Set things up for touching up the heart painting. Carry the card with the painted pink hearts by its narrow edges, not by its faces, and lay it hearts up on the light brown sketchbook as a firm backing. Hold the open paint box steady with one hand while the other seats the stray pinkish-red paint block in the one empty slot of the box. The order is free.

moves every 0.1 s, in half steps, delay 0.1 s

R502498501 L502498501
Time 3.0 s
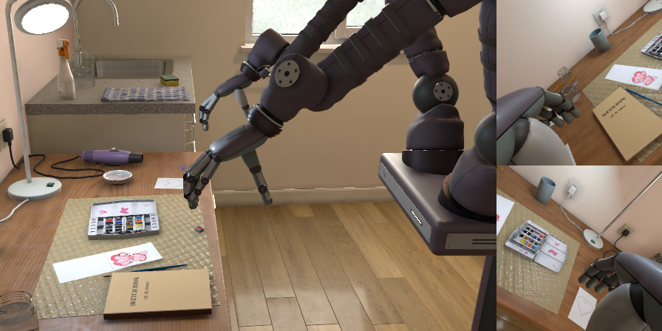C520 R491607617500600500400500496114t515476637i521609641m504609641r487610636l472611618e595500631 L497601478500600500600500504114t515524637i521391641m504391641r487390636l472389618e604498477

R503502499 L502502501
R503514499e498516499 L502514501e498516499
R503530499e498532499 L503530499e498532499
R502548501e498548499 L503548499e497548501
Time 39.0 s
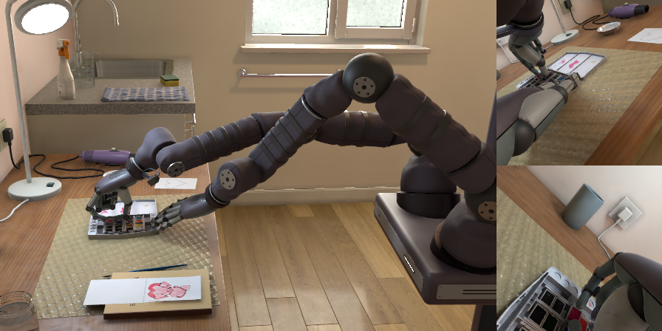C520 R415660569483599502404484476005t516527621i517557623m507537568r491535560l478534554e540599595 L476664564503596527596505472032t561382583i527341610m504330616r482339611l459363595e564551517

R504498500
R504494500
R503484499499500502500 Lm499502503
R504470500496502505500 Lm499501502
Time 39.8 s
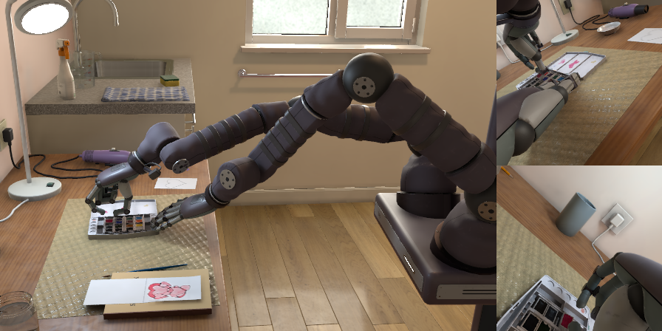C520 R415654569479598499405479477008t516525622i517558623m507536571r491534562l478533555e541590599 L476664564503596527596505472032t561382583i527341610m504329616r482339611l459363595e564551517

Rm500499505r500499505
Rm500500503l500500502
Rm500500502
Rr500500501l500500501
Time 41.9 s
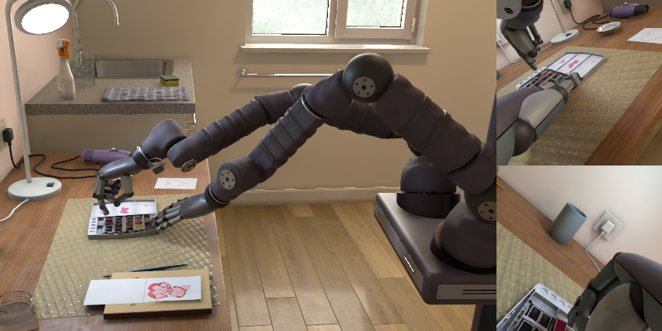C520 R415651569475597495406474479000t524549591i515545641m507535582r491531575l477532564e542585603 L476664564503596527596505472032t561382583i527341610m504329616r482338611l459363595e564551517

R508510501 Lr498502503
R510516502
R510518502
R506516502 Lr499505504
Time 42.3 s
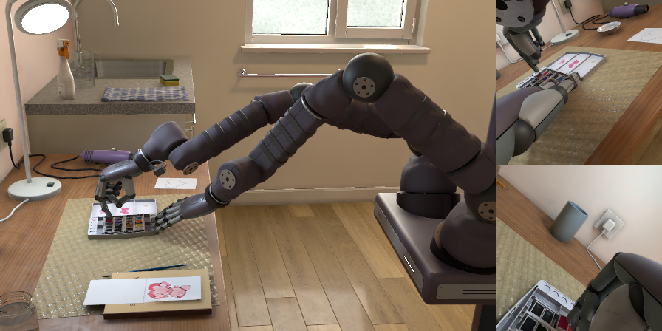C520 R416653569475597495406474479000t522547589i515543641m507535580r491532570l478531563e542584603 L476664564503596527596505472032t561382583i527341610m504329616r482338611l459363595e564551517

R506514502 Lr499505505
R504512501 Lr498503503
R504510501 Lr498501501
R502512501 Lr498501500
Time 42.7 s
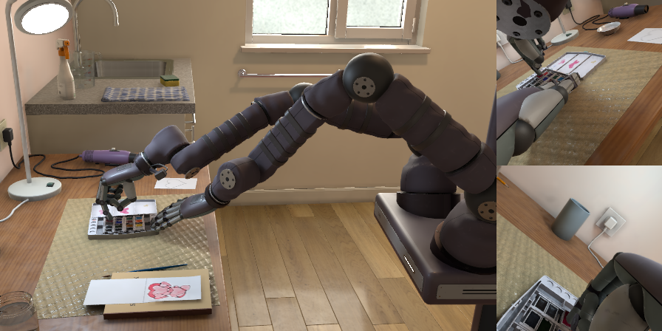C520 R416656569474597494406474479000t522547589i516542641m507535580r491532570l478531563e542584602 L476664564503596527596505472032t561382583i527341610m504329616r482339612l459363595e564551517

R503514499 L504506500
R503514499
R503514499 L504506500r498503503
R502514501 L503506499
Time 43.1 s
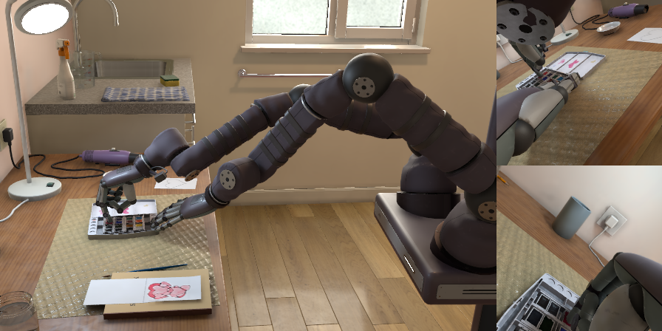C520 R416657569474596494406474479000t522547589i516542641m507535580r491532570l478531563e542585602 L476664564503596527596505472032t561382583i527341610m504329616r482339610l459363595e563551517

R502516501
R504518500
Lr498503504
Lm500503503
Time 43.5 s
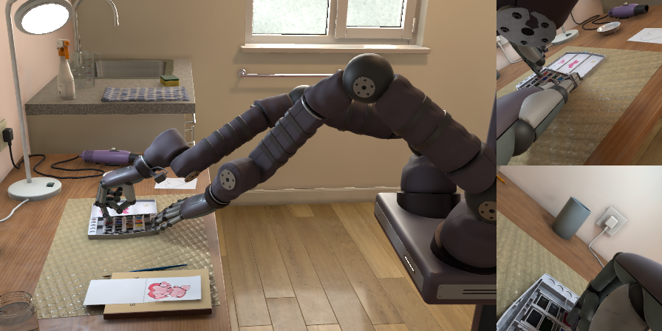C520 R415657569474596494406473479000t522547589i516541640m507535580r491532570l478531563e541586601 L476664564503596527596505472032t561382583i527341610m504329616r482339611l459363595e563552517

Ri500502501
Lr498502502
hold
R504510500 Lm500502503r498501501
R504498500i499502502
R504484500 Lm500502503
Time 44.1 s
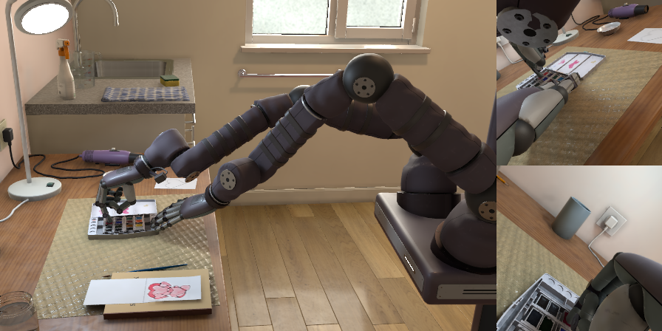C520 R416657569474596495406473479000t522547589i516542640m507535580r491532570l478531563e542585601 L475664564502596527596505472032t561382583i527341610m504329616r482339611l459363595e563552518

R504470500i499502501 L505506498
R505446504 L505496498
R511424511 L505478498m500502502
R524414527i500499499 L506460496
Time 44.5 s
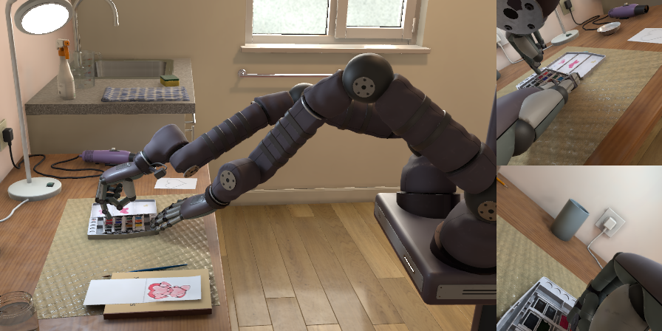C520 R416654569475597495406474479000t522547589i515544641m507535580r491532570l478531563e542584602 L476664564502596527596505472032t561382583i527341610m504329616r482339611l459363595e564551518

R544420552 L508446490
R561434574 L517442479m500499499r501499499
R569446590e555402563 L528450462m500499498
R570456588e556416559 L541456441r502499499
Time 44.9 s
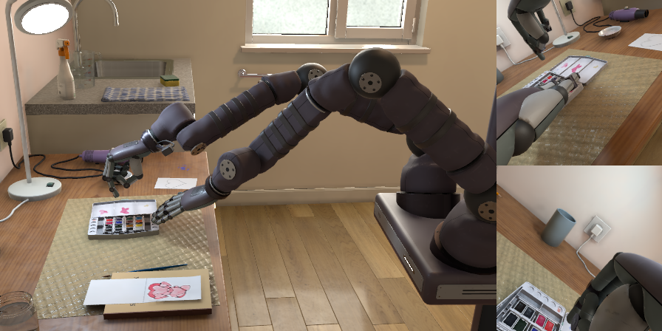C520 R421640577474596495406474479000t522547589i516542640m507535580r491532570l478531563e548569609 L477657562505596527596503472031t561382583i527341610m504331618r480340612l459363595e566547513

R566462582 L554460420m500499499r501499499
R556472565 L560462410
R543480549 L559464412
R527488528 L549470427
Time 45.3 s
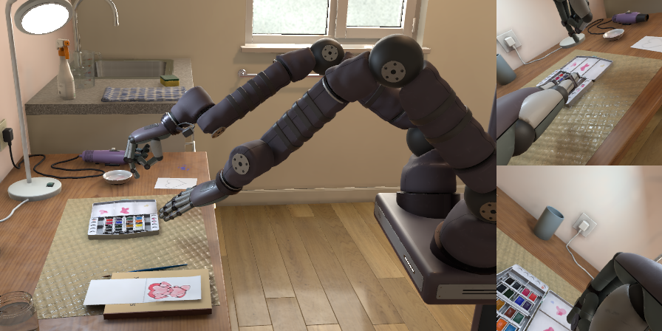C520 R432633591474596495406473479000t522547589i516542640m507535580r491532570l478531563e557555617 L485650550504596527596503472032t561382583i527341610m504329616r482339611l459363595e574540502

R514494514 L537478446
L523486468
L513492484
hold
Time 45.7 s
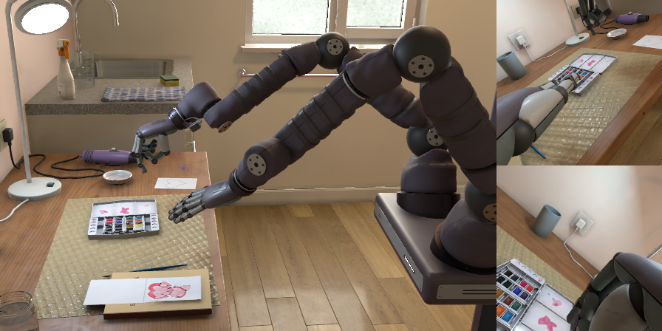C520 R435632595475597495406474479000t522547589i516542640m507535580r491532570l478531563e560553620 L492646540505596527596503472032t561382583i527341610m504329616r482339611l459363595e581535493

L503498499
hold
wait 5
Rt500500502i500504501
Rt499497521i498520505m499501511r500499506l500500501
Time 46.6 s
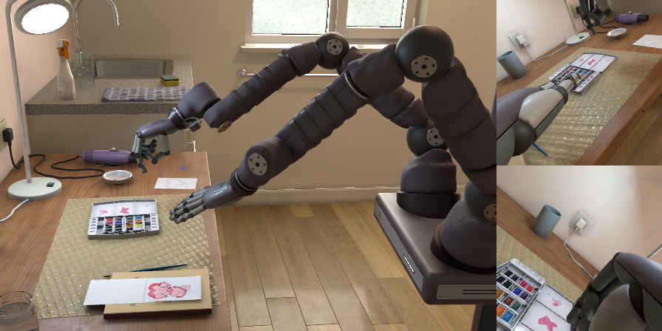C520 R435632595475597495406474479000t522547589i516543640m507535580r491532570l478531563e560553620 L492646539505596527596503472032t561382583i527341610m504329616r482339611l459363595e581535492

Rt496475545i500542505m498515538r499504531l499496518
Rt495446546i501554500m497548555r497529556l495511549
Rt495435525i505545496m498562545r497570556l491550559
Rt497456505i505525495m500549520r498571532l493576536
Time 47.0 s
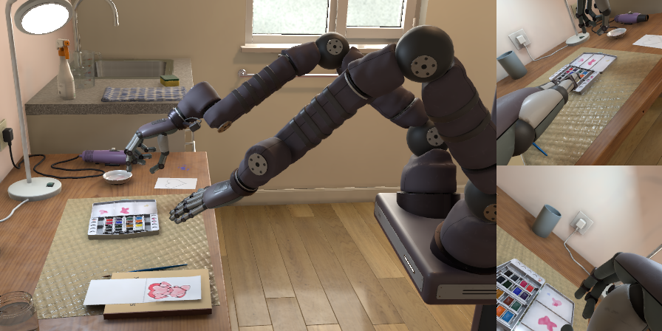C520 R435632595475597495406474479054t517509639i516592645m504564631r489546617l475532600e560553620 L492646539505596527596503472032t561382583i527341610m504329616r482339611l459363595e581535492

Rt499480497i504510498m500527503l498561508
Rt500493498i502503499m500515500r500518499l502531494
Rm500510500l503510496
Rl501507496
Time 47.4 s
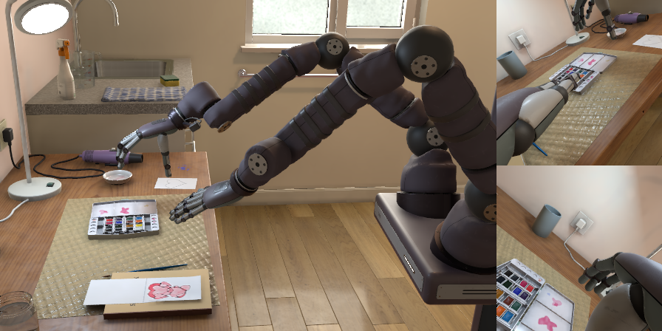C520 R435632595475597495406474479114t516477638i521609641m504607641r488609636l471606621e560553620 L492646539505596527596503472032t561382583i527341610m504329616r482339611l459363595e581535492

hold
hold
hold
hold
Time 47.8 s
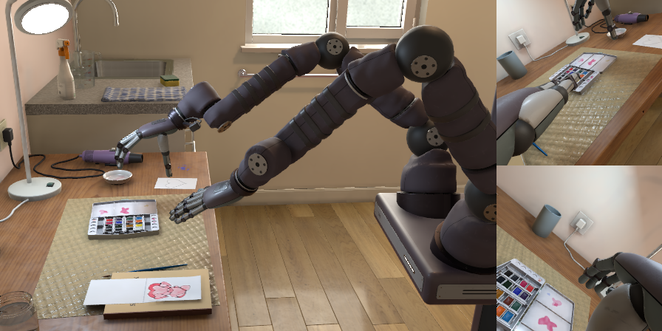C520 R435632595475597495406474479114t516475637i521609641m504609641r488610636l472608620e560553620 L492646539505596527596503472032t561382583i527341610m504329616r482339611l459363595e581535492

hold
hold
hold
hold
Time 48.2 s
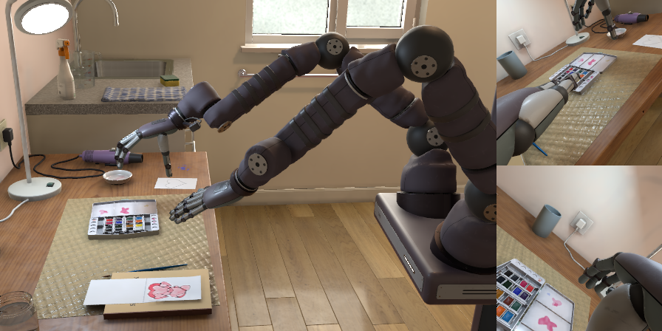C520 R435632595475597495406474479114t516475637i521609641m504609641r488610636l472608620e560553620 L492646539505596527596503472032t561382583i527341610m504329616r482339611l459363595e581535492

done
